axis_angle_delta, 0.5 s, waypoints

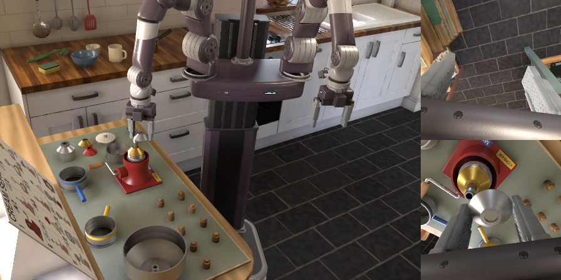R 240 -404 221, 2 0 -100, 26 97 1, 56. L 404 197 363, 0 0 -100, 0 100 0, 94. Base. Camera 1521 -371 1012, -84 14 -53, 12 99 6

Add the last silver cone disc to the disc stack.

right position: -2.4 -2.4 -0.6; rotation: -0.55 0.83 -0.03 0.7; gripper: 4.8
left position: 0.0 0.0 0.0
base: 0.0 0.0 0.0
